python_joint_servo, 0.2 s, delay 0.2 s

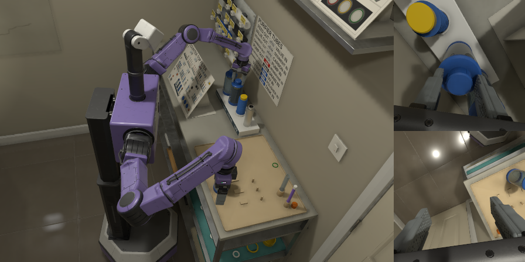R joints 169 78 43 108 -1 -156 95, 380 -409 400, 0 0 -100, 0 100 0, 94. L joints 136 35 3 69 -8 -78 75, 563 483 207, 0 0 -100, -89 45 0, 50. Torso joints 825. Base. Camera 230 -1068 1366, 5 70 -72, 100 -1 7
right.servo_j([2.951, 1.367, 0.751, 1.880, -0.014, -2.716, 1.659])
right.gripper.move(0.094)
left.servo_j([2.368, 0.614, 0.057, 1.198, -0.134, -1.355, 1.303])
left.gripper.move(0.050)
torso.move(0.825)
base.move(0.000, 0.000, 0.000)

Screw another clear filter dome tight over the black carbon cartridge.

right.servo_j([2.951, 1.366, 0.751, 1.878, -0.012, -2.716, 1.659])
left.servo_j([2.361, 0.455, -0.153, 1.199, 0.135, -1.289, 2.174])
